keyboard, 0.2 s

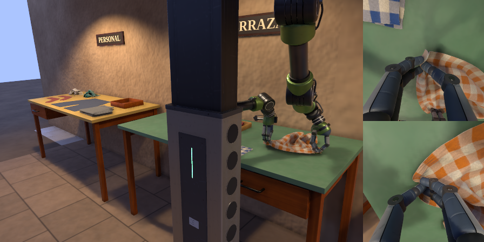R 690 538 1300, 0 100 0, -72 0 69, 0, tips 0 -2 145, 12 2 146, -12 3 146. L 456 503 1393, 0 100 0, 61 0 79, 0, tips 0 4 146, 12 -7 147, -12 -7 147. Base. Camera 1355, -1 26 96, 100 4 0

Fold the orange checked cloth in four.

R> r2 thumb 0 -4 2 index 0 4 2 middle 0 3 2
